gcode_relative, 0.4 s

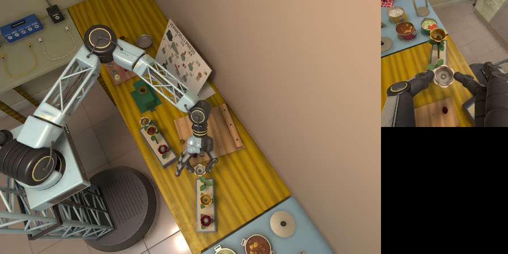R 599 -247 251, -33 -54 -77, -88 48 5, 45, tips 0 -36 176, 30 98 175, 0 32 177, -30 95 177. Base. Camera 468 -498 1401, 16 36 -92, 87 -49 -4

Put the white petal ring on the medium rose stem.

G91 G1 X-1.9 Y-0.7 Z-12.8 A-0.5 B0.2 C-0.5 S30.2
